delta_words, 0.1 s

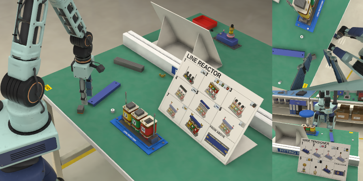R -206 1034 1317, 1 100 -1, -23 -1 -97, 52. Base. Camera 1165, 0 61 80, 100 0 0

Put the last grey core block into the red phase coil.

R left 30 down 24 away 38 tipaway 1 ccw 5
